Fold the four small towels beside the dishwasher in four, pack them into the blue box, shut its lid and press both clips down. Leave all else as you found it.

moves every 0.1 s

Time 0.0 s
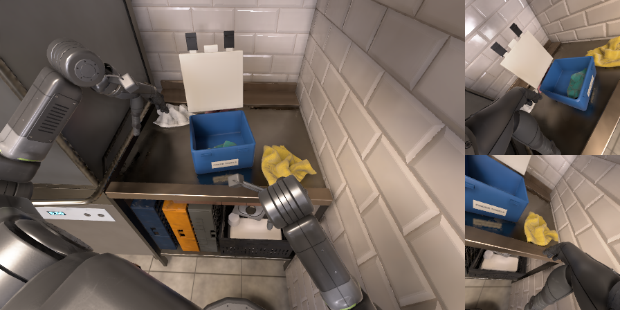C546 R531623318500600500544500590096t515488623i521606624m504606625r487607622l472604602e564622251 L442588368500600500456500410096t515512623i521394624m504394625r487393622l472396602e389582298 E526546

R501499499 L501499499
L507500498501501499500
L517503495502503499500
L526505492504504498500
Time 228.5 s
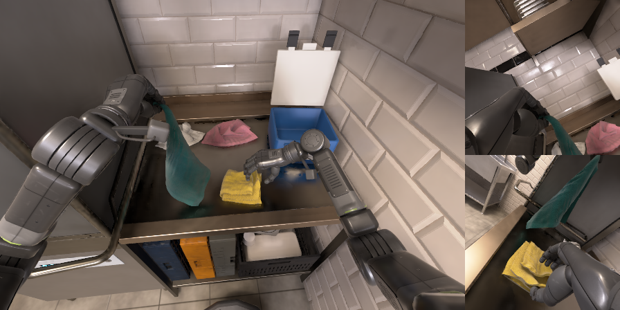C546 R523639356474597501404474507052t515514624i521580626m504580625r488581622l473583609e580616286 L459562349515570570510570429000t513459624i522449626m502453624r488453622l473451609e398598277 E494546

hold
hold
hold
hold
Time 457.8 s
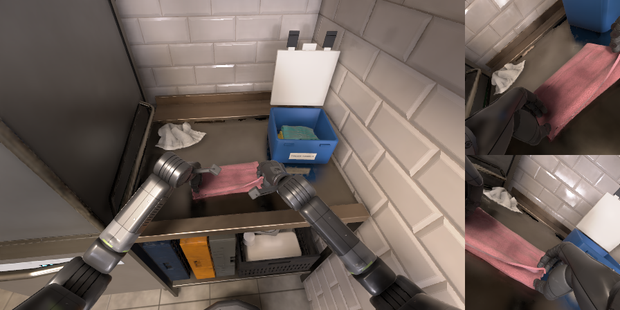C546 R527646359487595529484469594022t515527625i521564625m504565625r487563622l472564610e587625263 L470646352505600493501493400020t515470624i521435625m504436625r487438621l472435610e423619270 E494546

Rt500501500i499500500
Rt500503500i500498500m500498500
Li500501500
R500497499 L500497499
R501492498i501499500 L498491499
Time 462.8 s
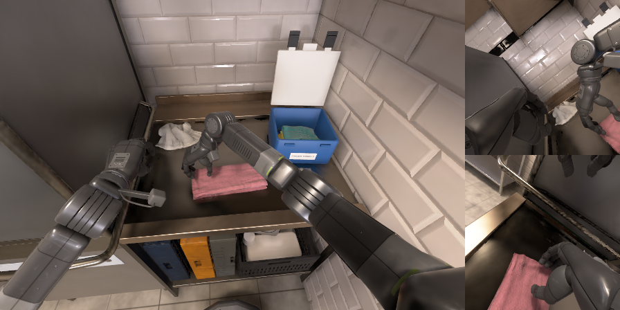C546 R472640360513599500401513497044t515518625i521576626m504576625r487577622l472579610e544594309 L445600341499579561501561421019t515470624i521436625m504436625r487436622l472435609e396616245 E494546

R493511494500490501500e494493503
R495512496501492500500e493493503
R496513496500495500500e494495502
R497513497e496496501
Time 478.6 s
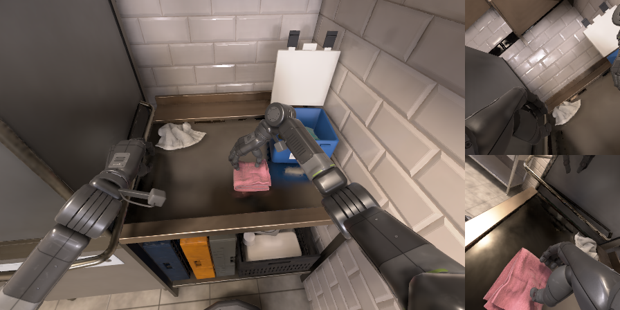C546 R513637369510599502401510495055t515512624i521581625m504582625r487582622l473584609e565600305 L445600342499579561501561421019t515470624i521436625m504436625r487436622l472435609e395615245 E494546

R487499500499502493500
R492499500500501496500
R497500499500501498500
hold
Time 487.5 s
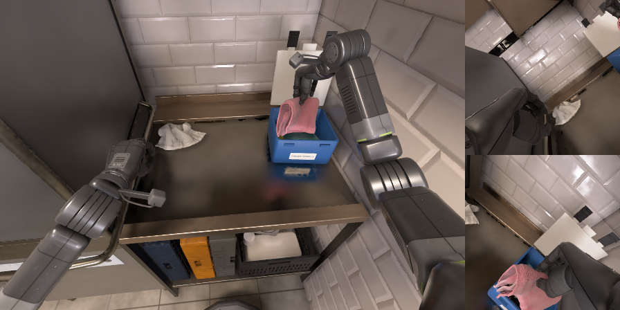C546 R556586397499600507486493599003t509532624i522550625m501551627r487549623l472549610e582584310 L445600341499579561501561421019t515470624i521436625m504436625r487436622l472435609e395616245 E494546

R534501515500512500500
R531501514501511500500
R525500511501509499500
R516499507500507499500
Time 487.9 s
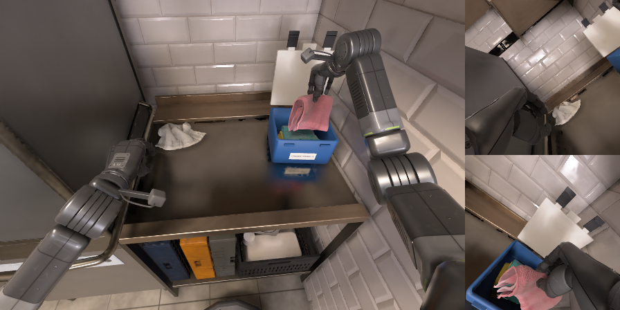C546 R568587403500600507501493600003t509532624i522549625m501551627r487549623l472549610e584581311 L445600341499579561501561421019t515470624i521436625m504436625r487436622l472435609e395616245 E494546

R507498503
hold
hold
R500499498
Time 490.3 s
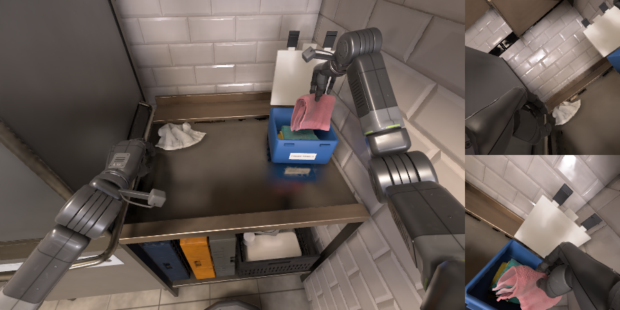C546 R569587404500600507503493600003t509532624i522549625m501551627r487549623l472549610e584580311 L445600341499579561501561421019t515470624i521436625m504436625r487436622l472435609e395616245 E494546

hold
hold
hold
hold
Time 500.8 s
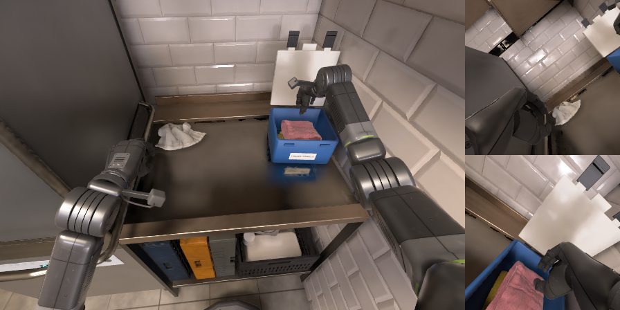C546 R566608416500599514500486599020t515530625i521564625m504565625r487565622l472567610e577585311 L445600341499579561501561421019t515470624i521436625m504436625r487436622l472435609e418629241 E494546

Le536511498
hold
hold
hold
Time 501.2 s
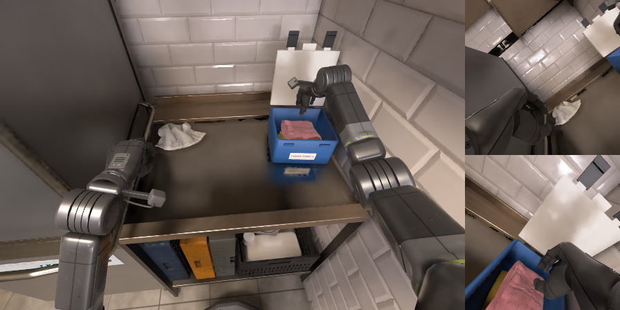C546 R566608416500599514500486599020t515530625i521564625m504565625r487565622l472567610e577585311 L445600341499579561501561421019t515470624i521436625m504436625r487436622l472435609e427632240 E494546

L501500507497499500500t500503500i500497500m500497500r500497500l500496500e495497514
L503502517493498500500t500508500i500492500m500492500r500491500l500491500e491492529
L505504525490497499500t500513500i500486500m500487500r500490500l500487500e498489540
L507505530487497499500t500517500i500483500m500484500r500484500l500483500e499485545
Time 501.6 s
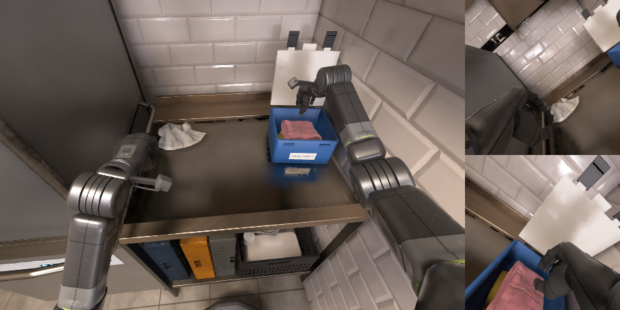C546 R566608416500599514500486599020t515530625i521564625m504565625r487565622l472567610e577585312 L446601348498584554503554416033t515477624i521429625m504429625r487429622l472426609e426629251 E494546

L508505532486498499500t500518500i500482500m500483500r501486500l501485500e496480547
L507504532486498499500t500514500m500487500r500486500l501490500e494477545
L506505531486497499500t500508500i500493500r500491500e496476542
L505506530487497499500l500497499e502477537
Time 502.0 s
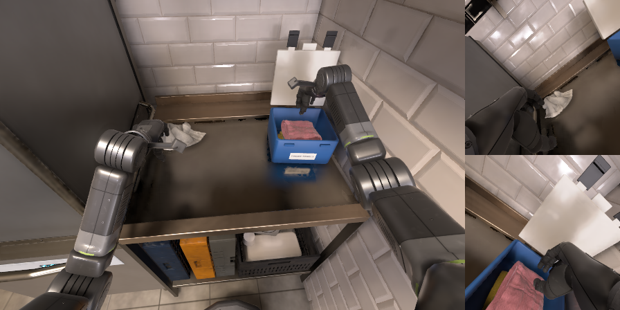C546 R566608416500599514500486599020t515530625i521564625m504565625r487565622l472567610e577585311 L449605362497594534508534406068t515495624i521412625m504412625r487412622l473411609e424619270 E494546

L504509528489497499500e500478530
L504513527491496499500e499480525
L501516526493496499500e496481519
L500519524494496498500e499485516
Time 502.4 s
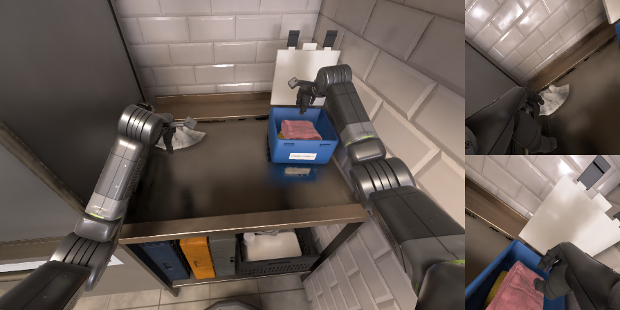C546 R566608416500599514500486599020t515530625i521564625m504565625r487565622l472567610e577586311 L451611373497598519513519403070t515496624i521411625m504411625r487411622l473410609e424610282 E494546

Re502497500 L498520524495495498500e503486515
L500520523495495499500e502484515
L500519524495496499500e499479517
L499520524495496499500e504480517
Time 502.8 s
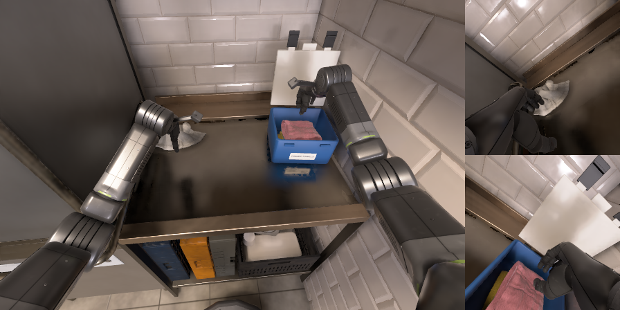C546 R566608416500599514500486599020t515530625i521564625m504565625r487565622l472567610e578585311 L451620384498600510520510403070t515496624i521411625m504411625r487411622l473410609e424603289 E494546

L498520524495495499500e513482517
L499521524495495498500
L500521523495496498500
L500521521495496499500
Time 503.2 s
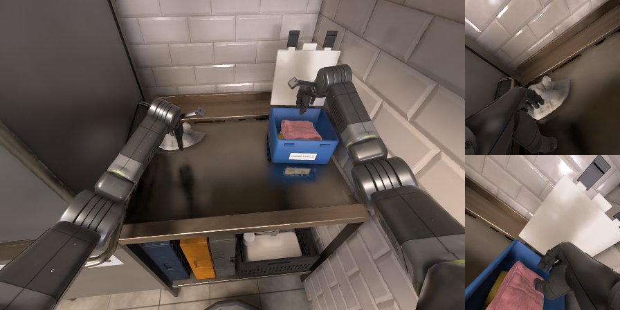C546 R566608416500599514500486599020t515530625i521564625m504565625r487565622l472567610e578585310 L450630395500600501528500404070t515496624i521411625m504411625r487411622l473410609e431595296 E494546

L500524517496497500500
L500526513498498500500
L499529508
L500529505
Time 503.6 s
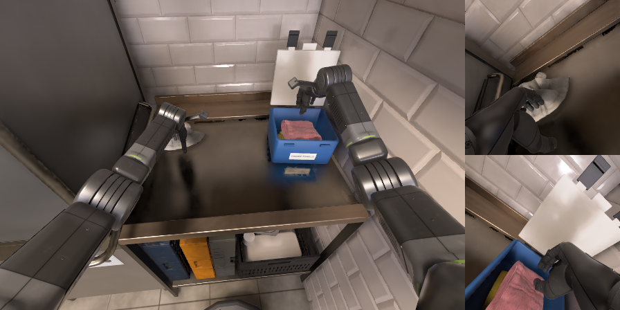C546 R566608416500599514500486599020t515530625i521564625m504565625r487565622l472567610e578585310 L450642401501600496531496405070t515496624i521411625m504411625r487411622l473410609e441586302 E494546

L500523502
L500513500
L499506498
hold
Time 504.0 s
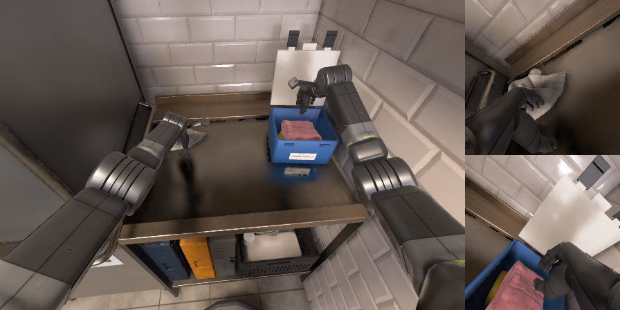C546 R566608416500599514500486599020t515530625i521564625m504565625r487565622l472567610e578585310 L450649403501600497531497405070t515496624i521411625m504411625r487411622l473410609e449578305 E494546

hold
hold
L505501495500501500500e495511498
L513501493500502500500e491519495
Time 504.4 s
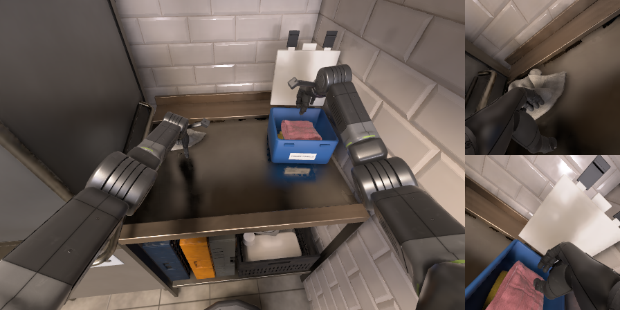C546 R566608416500599514500486599020t515530625i521564625m504565625r487565622l472567610e578585311 L451649403500600497530497405070t515496624i521411625m504411625r487411622l473410609e448579305 E494546

L520501491499504499500e492517494
L524500490499505499500m500499501e497512496
L526500489499505500500e500508497
L526501489499505500500e501506498
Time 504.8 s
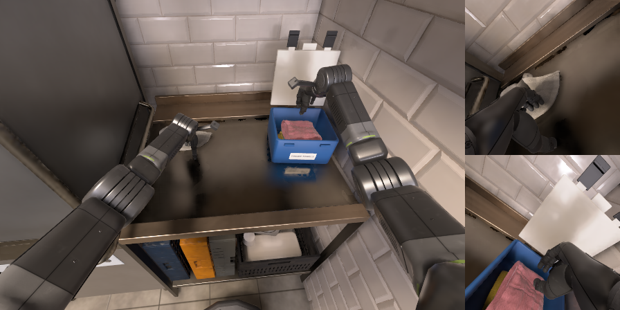C546 R566608416500599514500486599020t515530625i521564625m504565625r487565622l472567610e578585311 L461649401500600497524497403071t515496624i521410625m504410626r487411622l473410609e446585303 E494546

L526501488499505499500e500506498
L525501487499505499500m501501500e498505498
L525501486499506499500i501501500e497504498
L524501484499507500500
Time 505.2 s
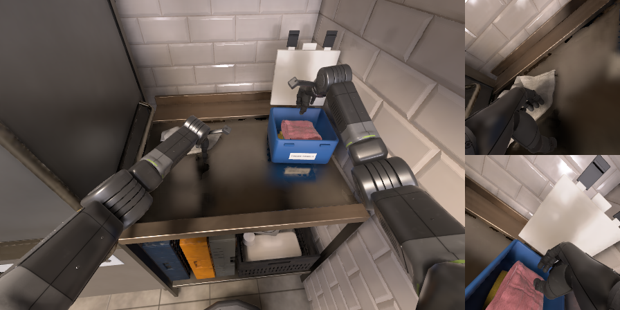C546 R566608416500599514500486599020t515530625i521564625m504565625r487565622l472567610e578585311 L472649397500600497516497401071t515496624i521410625m504410625r487411622l473410609e444588301 E494546

L523501484499507500500m500501500
L523501484499507499500
L521501482499507499500
L519501480499507500500
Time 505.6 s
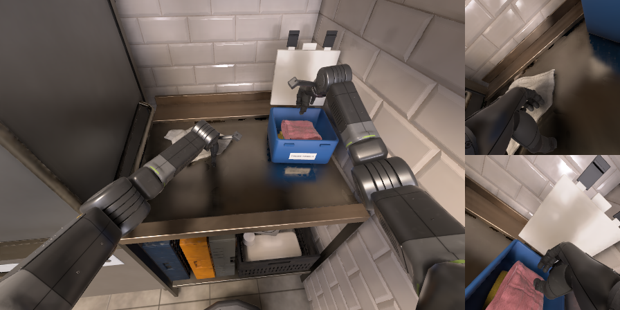C546 R566608416500599514500486599020t515530625i521564625m504565625r487565622l472567610e578585311 L482649391500600497506497400070t515496624i522411625m504411625r487411622l473410609e442592299 E494546

L515501477499506500500
L512501474499506500500i500501500
L509501472499506500500i499501500
L508500471499505500500
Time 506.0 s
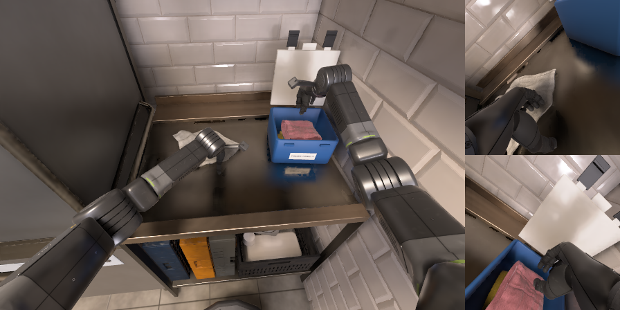C546 R566608416500599514500486599020t515530625i521564625m504565625r487565622l472567610e578585311 L488649381499600498497498400070t515496624i521411625m504411625r487411622l473410609e437597296 E494546

L507501472499505499500e486509492
L507501472499505499500e487507493
L505500478499504500500
L504501485
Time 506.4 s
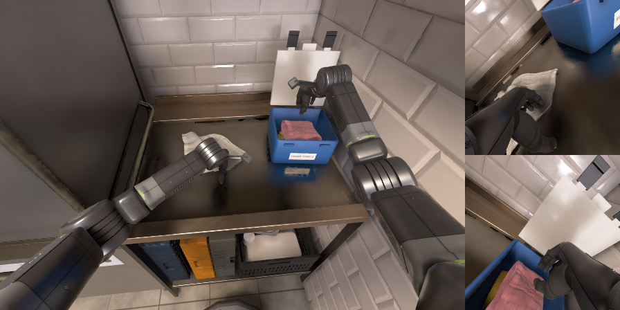C546 R566608416500599514500486599020t515530625i521564625m504565625r487565622l472567610e578585311 L492649371500600498491498400070t515496624i521411625m504411625r487411622l473410609e432601292 E494546

L502501491498501500500
L500500496499501500500
hold
L498501498i501500500
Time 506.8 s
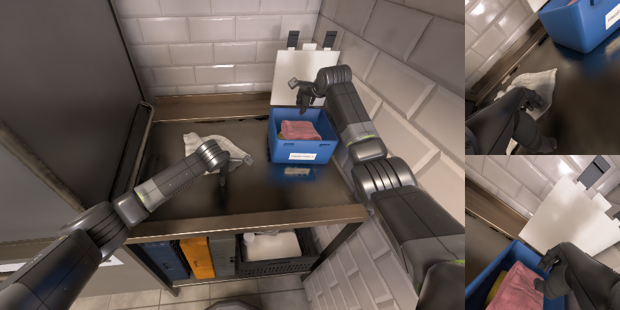C546 R566608416500599514500486599020t515530625i521564625m504565625r487565622l472567610e578585311 L492649369499600498489497401070t515496624i521411625m504411625r487411622l473410609e431602292 E494546

hold
L499500498e506508496
Li500500501e513515491
Le516518488
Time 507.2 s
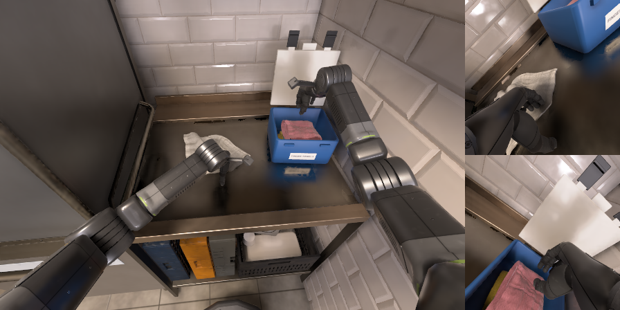C546 R566608416500599514500486599020t515530625i521564625m504565625r487565622l472567610e578585311 L493649369500600497489497401070t515496624i521410626m504411625r487411622l473410609e433605290 E494546

Le518517488
Le519516488
L498501499e518513489
Li500500499e512507494
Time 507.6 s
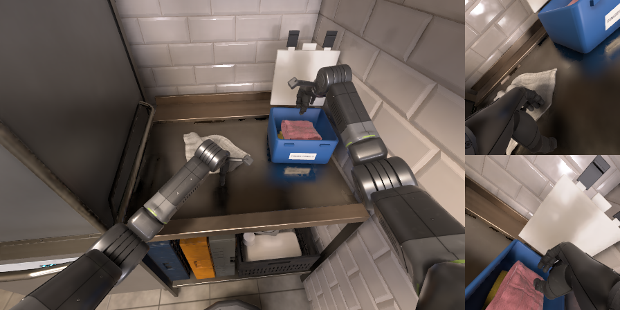C546 R566608416500599514500486599020t515530625i521564625m504565625r487565622l472567610e578585311 L493649369500600497489497401070t515496624i521411626m504411625r487411622l473410609e441611285 E494546

hold
hold
hold
R498498498 L498500498i500502500m500500501l499500500
R492498496500499500500t500499500i500501500m500501500r500501500l500501500 L497497498t500494500i500507500m500506500r500506500l500505500
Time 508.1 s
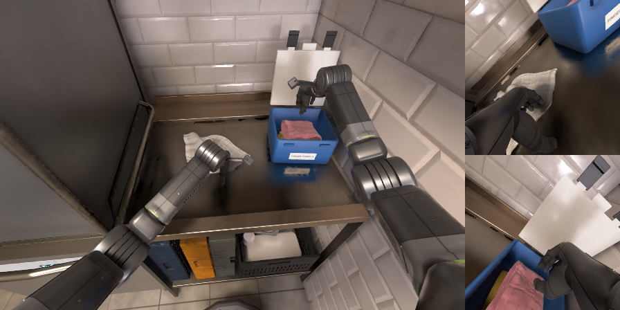C546 R566608416500599514500486599020t515530625i521564625m504565625r487565622l472567610e578585311 L492649369500600497489497401070t515496624i521411625m504411625r487411622l473410609e441612284 E494546

R484498493499497500500 L496492498t500488500i500513500m500512500r500511500l500511500
R476497489499494500500 L495487498t500488500i500513500m500512500r500511500
R472496487499493500500t500499500 L495484499t500489500i500512500m500512500r500512500
R471497487498493500500 L494485499t500490500i500512500m500512500r500512500l499506499
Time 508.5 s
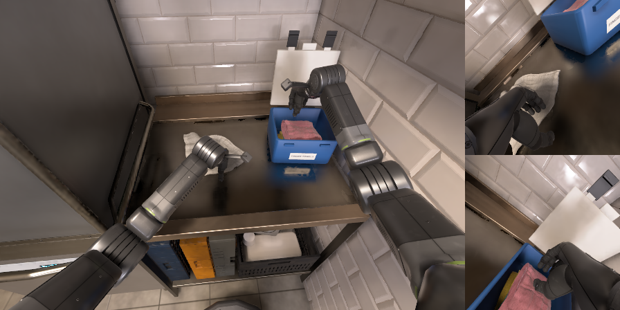C546 R557608412499599512493488599022t515529624i521565625m504565625r487566622l472567610e577588310 L491645369499600497489497401044t515484624i521425625m504424626r487423622l473421609e440611285 E494546

R471499488498493499500 L491486500t500490500i500510500m500507500r500511500l500511500
R471503488498491499500 L486489501501497500500t500491500i500505500m500506500r500506500l500505500
R471506488499490500500 L482492502502495500500t500498499m500502499r500503500l500506500
R472508489499490500500 L479495502502494500500t501487496i500508498m500507498
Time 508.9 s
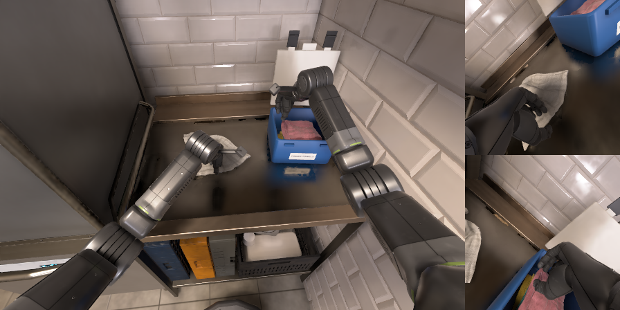C546 R544609407498600510480490597022t515528624i521565625m504565625r487566622l472567610e574591309 L486640369500600498493498400025t515474624i521434625m504433625r487433622l472429609e437611285 E494546

R472510490499490500500 L477496502503494500500t500500499i500501500m500501500l500503500
R472510490499489500500 L477496502503494500500t501489498i500505499m500502500
R472510490499489500500 L477497502502493500500t499505502i500496501m500498501
R473511490499490500500 L478497502502493500500t500499500i500501500m500501500
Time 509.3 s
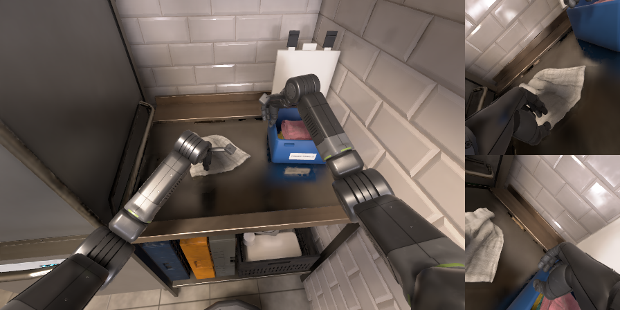C546 R532614403497600508464492593022t515528624i521565625m504565625r487566622l472567610e570593309 L476639371500600502503502400015t516467623i521438625m504436625r487434622l472432609e433612283 E494546

R474512490499490500500 L479498502503494500500t499505502i500497501m500499501
R476515490499491500500 L482498502502496500500m500499500
R480518491499492500500 L486500501501497500500
R482521491499492500500 L491502500i500499500
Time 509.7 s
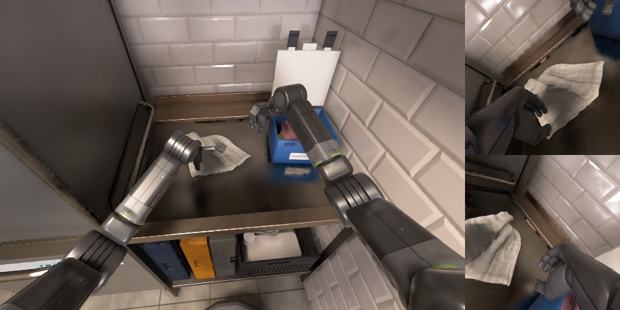C546 R522621399496600506452493587022t515528624i521565625m504565625r487566622l472567610e567596308 L468639372499600505510505401021t515472625i521435625m504435625r487434622l472432609e429613281 E494546

R485524491500492499500 L495503499
R487525491500493499500 L496504498
R487526491500493500500 L497504498
R488526492500493500500 L497505499
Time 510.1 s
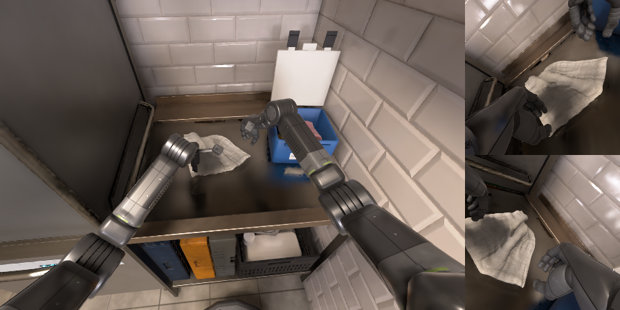C546 R516633396497600505442494581022t515528624i521565625m504565625r487566622l472567610e564600305 L467641372499600505510505401022t515472625i521435625m504434625r487434622l472432609e428614280 E494546

R490527493499494500500 L497508499
R494528495 L498513499
R496527497500499500500 L499516499
R498521498 L500514499
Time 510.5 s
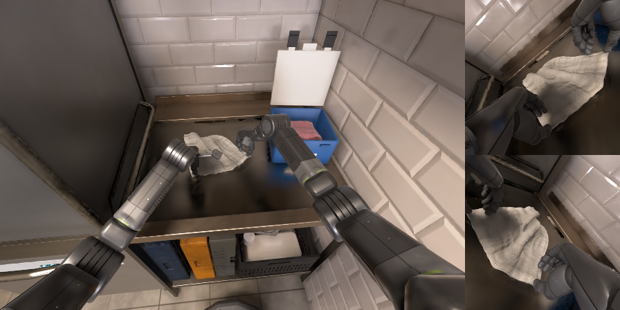C546 R513645394497600503437495578022t515528624i521565625m504565625r487566622l472567610e561603303 L466647372499600505510505401022t515472625i521435625m504434625r487434622l472432609e428615278 E494546

R500514498 L500509499
R501506499 L500504499
hold
R500500499
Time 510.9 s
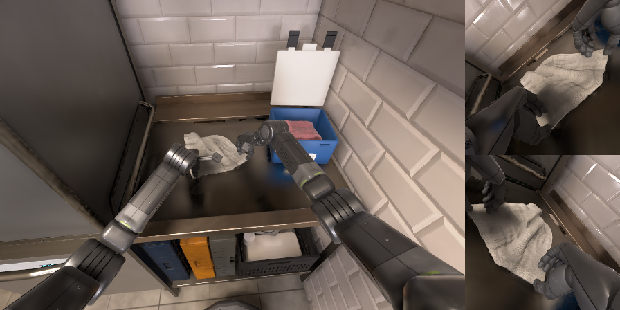C546 R513649394497600504437495578022t515529624i521565625m504565625r487566622l472567610e561604303 L466649372499600505510505401022t514471625i521435625m504434625r487434622l472432609e429615278 E494546

hold
Lt501501500
Rt500503500i500497500m500497500r500497500l500496500 Lt501497500i500503500m500502500r500504500l500503500
Rt500505500i500495500m500495500r500495500l500494500 Lt501495500i500505500m500504500r500506500l500505500
Ri500495500m500495500r500495500l500494500 L500501499m500504500r500506500l500505500
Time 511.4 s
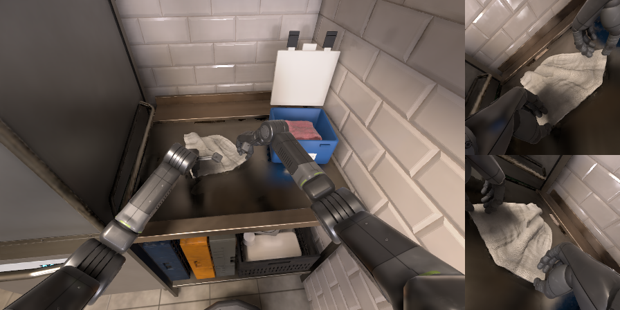C546 R513649394497600504437495578016t515532624i521562626m504562626r487562622l472563610e561604303 L466649373499600505510505401016t515468624i521438625m504437625r487438622l472436609e429615278 E494546

Rt500505500i500495500m500494500r500494500l500493499 Lt500495500i500505500m500504500r500506500l500505500
Rt500504500i500495500m500494500r500494500l500493500 Lt500496500i500505500m500504500r500506500l500505500
Rt500504500i500494500m500494500r500494500l500494500 Lt500496500i500505500m500504500r500506500l500505500
Rt500505500i500494500m500494500r500494500l501495500 Lt500495500i500506500m500504500r500506499l500505500
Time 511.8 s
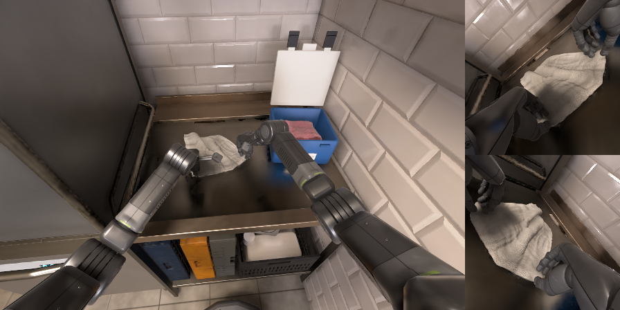C546 R513649394497600504437495578009t515534625i521557626m504557626r487555622l472555610e561604303 L466649373500600505510505401007t515464625i521443626m504442625r487445622l472442609e429615278 E494546

Rt500507500i500493500m500493499r500494500l501494500 Lt500495500i500506500m500504500r500506499l500505500
R500501499t500506499i500492499m500492498r500494500l500494500 Lt500494499i500507499m500504500r500506500l500505500
Rt500502499i500492498m500492499r500494500 Lt500493499i500507498m500505500r500505500l501505500
Rt500504499i500496499m500499499 Li500507498m500505500l501506500
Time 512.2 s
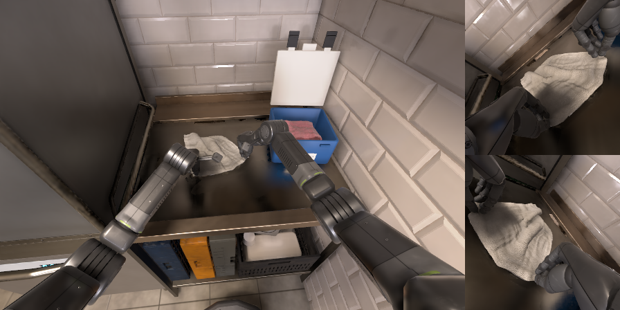C546 R513649394497600504437495578000t515537625i521550625m504550626r487548622l472549610e561604303 L466649373500600505510505401001t515463625i521448626m504445626r487452622l472448609e429615278 E494546

Rt501518494i499491497m500497498 Lt500497499m500505499
Rt503530487i498486494m501494496 Lm500506500
Rt505536481i498481491m501491495 Lm500506499
Rt506534481i496480490m501491495 Lm500506499
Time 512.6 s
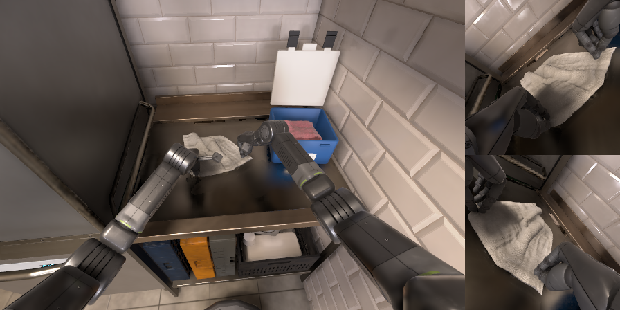C546 R513649394497600504437495578000t514549622i523547625m504549625r487547622l472549610e561604303 L466649373499600505510505401000t515464625i522451625m504449626r487453621l473452609e429615278 E494546

Rt505528484i495484492 Lt501483494i499507497m500504497
Ri497483491 Lt503469487i498513494m501507495
Rt506527484 Lt505460480i497519491m501510494
Ri497482491 L499502498i497517492
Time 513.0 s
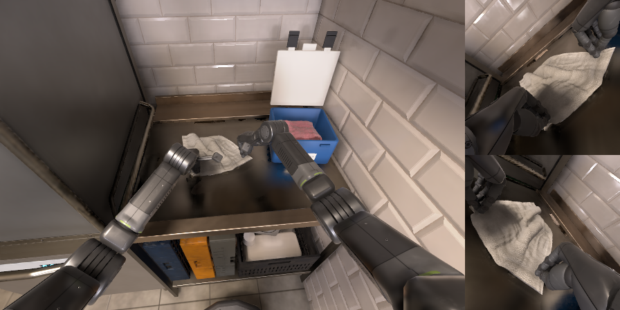C546 R513649394497600504437495578000t513549621i521547624m504550625r487547622l472549610e561604303 L466649373500600505510505401000t513453622i522452625m504451625r487453621l473452609e429615278 E494546

Lm501509495
Lt507472484i497519490m502509495
hold
hold
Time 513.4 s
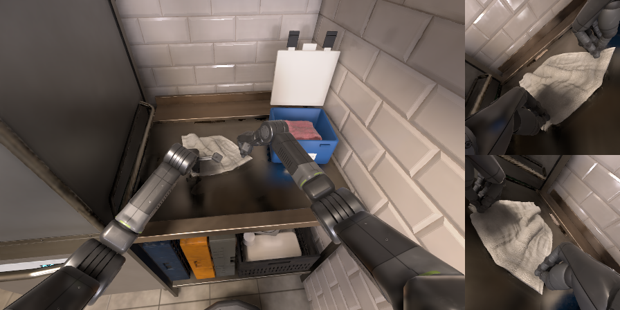C546 R513649394497600504437495578000t513549621i522546624m504550625r487547622l472549610e561604303 L466649373500600505510505401000t514451622i521453625m506450625r487453621l473452609e429615278 E494546

Rt506527484
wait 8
R500495498500501500500 L499497499500500500500
R501489497501503501500 L499492500501501500500
R503484497501504501500i497483491 L499486501
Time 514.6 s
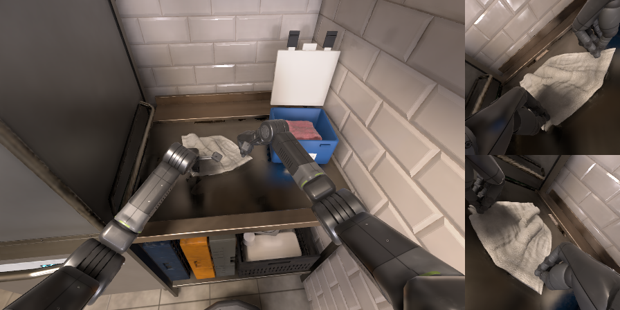C546 R513648393496600504439494579000t513550621i522546624m504550625r487547622l472549610e562605302 L466648372500600506510506401000t514451622i521453625m506450625r487453621l473452609e428615278 E494546

R504480497501505501500 L500480501502501499500
R503479496501505502500 L501478502502502499500e494493506
R503481496501505502500 L500481502
R503485497500504501500t505519490i498489494m500492496r500504500l500504500 L500485501501501500500
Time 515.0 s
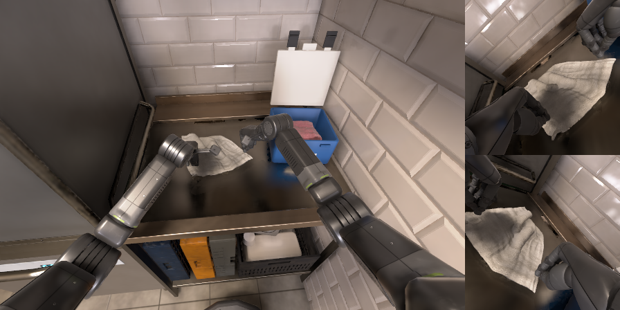C546 R514639393494600506445492583000t513550621i521546624m504551625r487547622l472549610e565606301 L466640374500600508508508401000t514451622i521453625m506450625r487453621l473452609e427613280 E494546

R502489498500503501500 L500489500t504481491i498511495m499507497r500496500l500496500
Rt504518491i498491495m500493496
Rt502512494i496496498m501495498 Lt504483492i498511495m499506497r500497500
Rt501505498i497499500m501497499 L500499499t504491497i500507497m500504498
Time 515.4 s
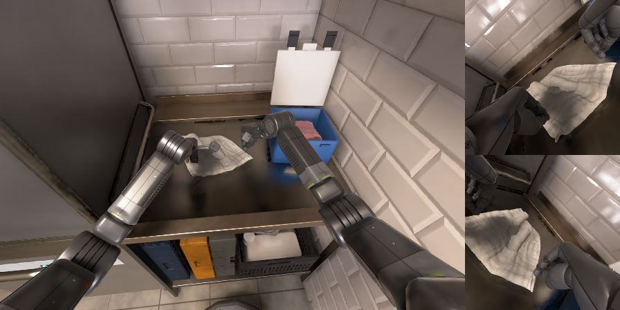C546 R515637392493600506448491585000t514553620i524546624m503550625r487551622l472553610e565606301 L466637374501600508507508401000t512451622i520451625m504450626r487449621l473448609e426612281 E494546

Rt500497501i498501501m501499500 Lt503497498i501503499m500502499
Rt499493502i500502501m500499500 Lt503501500i502501500m499501500
Rt499492501 Lt501506500i501499500m499499500
Rt499492501i501502500m500500501
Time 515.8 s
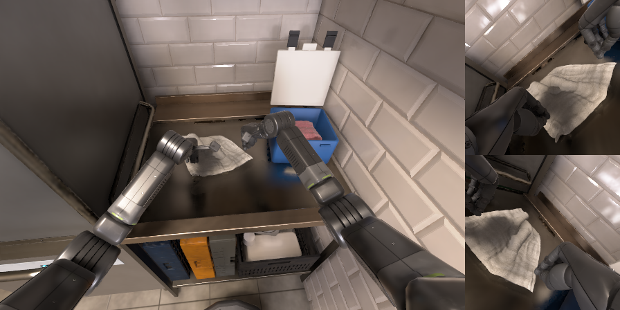C546 R515637392493600506448491585000t514551620i523549625m503550625r487551622l472553610e565606301 L466637374501600508507508401000t513453622i522450626m503450626r487449621l473448609e426612281 E494546

Rt498494501m500501500 Lt500505500i501499500
Rt498495501i501502501m500501500 Lt500502500i501498501m500499501
Rt498495501i502505502 Lt501501500i502496501l500499500
R499501499500499499500t497490501i503507502m499506501r500505500l500505500 L499501499t501505501i502492503m499496501r500496501l499495500
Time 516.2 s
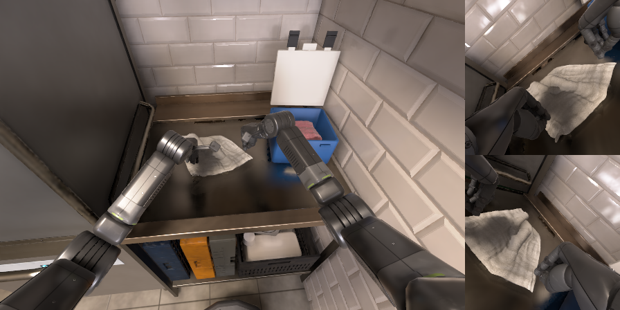C546 R515637392493600506448491585000t514550619i523548625m503549625r487551622l472553610e565606301 L466637374501600508507508401000t512456621i523452625m503448626r487449621l473447609e426612281 E494546

R499503499500497499500t497480502i502516504m499512502r500511500l500509500 L499504499500499500500t501515502i501485503m499489501r500492500l499489500
R498505500500496499500t496474502i503520504m498519502r500514500l500516500 L499507498499497500500t501520501i501482502m500485500r500483500l499488500
R499507500500496499500t499479503i501518503m500514501r501509499l500510500 L499508498499497500500t501516501i500483501m500488499l500487500
R499509500499496499500i499510500m501509500r500509500l501508500 L499508498499497501500i500490499m501492499
